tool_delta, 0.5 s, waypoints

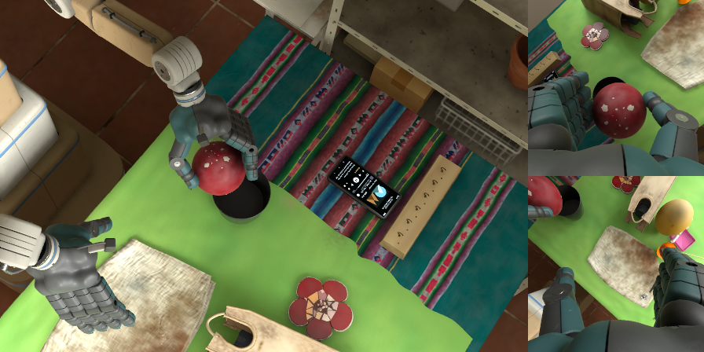R -213 1520 381, 42 91 4, 10 0 -100, 156, tips 0 -96 181, 43 93 184, 14 93 184, -14 93 184, -43 93 184. L 0 1607 629, 32 81 -49, -94 20 -29, 97, tips 0 65 180, 43 -58 183, 14 -58 183, -14 -58 183, -43 -58 183. Camera 1802, 5 93 36, 100 -6 0

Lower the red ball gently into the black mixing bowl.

R500500500 L510473528500500500485t500479499i500509500m500509500r500509500l500510500
